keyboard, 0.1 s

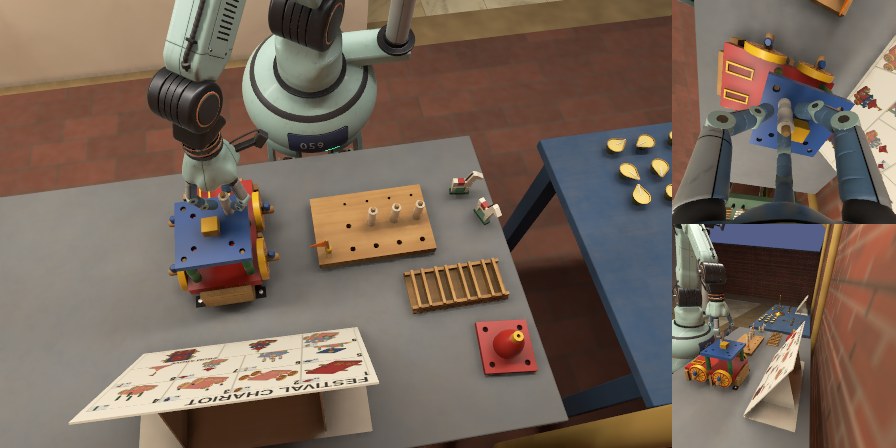R -206 760 446, 0 100 -3, -2 -3 -100, 29, tips 0 -22 146, 20 11 147, -19 11 146. Base. Camera 968, -1 89 46, 100 1 0

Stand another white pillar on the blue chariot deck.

> r10
